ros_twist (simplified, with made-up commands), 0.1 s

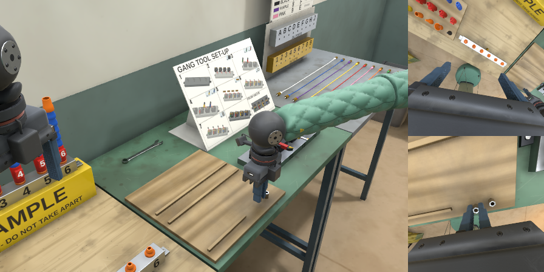R 505 -472 904, 0 0 -100, -29 -96 0, 12. L 744 6 1207, 0 0 -100, 0 -100 0, 110. Camera 350 268 1559, 33 -78 -53, -92 -40 0

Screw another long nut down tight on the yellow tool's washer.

right_twist: {linear: {x: -0.002, y: -0.088, z: 0.177}, angular: {x: 0.00, y: 0.00, z: 0.69}}
right_gripper: {position: 0.009}
left_twist: {linear: {x: 0.000, y: 0.000, z: 0.000}, angular: {x: 0.00, y: 0.00, z: 0.00}}
left_gripper: {position: 0.110}
